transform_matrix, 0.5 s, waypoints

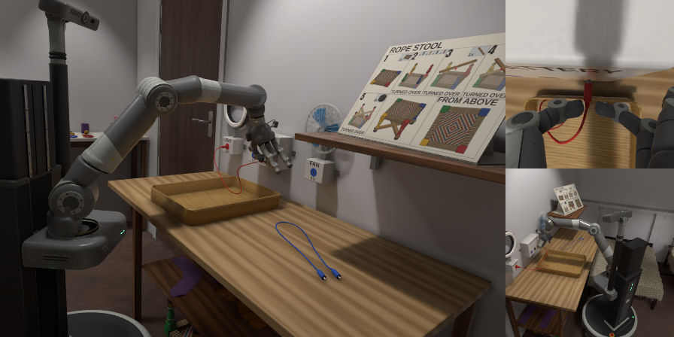R 640 418 161, 24 26 -94, 62 -78 -6, 15, tips 0 -21 158, 30 121 160, 0 18 160, -30 121 161. Base. Camera 569 -978 439, 2 98 -22, 100 0 8
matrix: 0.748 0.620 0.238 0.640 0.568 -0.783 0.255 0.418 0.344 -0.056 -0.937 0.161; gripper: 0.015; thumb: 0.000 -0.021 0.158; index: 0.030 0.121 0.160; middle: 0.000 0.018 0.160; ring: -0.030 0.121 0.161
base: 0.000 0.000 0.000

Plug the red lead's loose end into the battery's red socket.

matrix: 0.748 0.620 0.238 0.638 0.568 -0.783 0.255 0.418 0.344 -0.056 -0.937 0.160; gripper: 0.000; thumb: 0.000 -0.013 0.158; index: 0.030 0.124 0.157; middle: 0.000 0.008 0.160; ring: -0.030 0.124 0.157
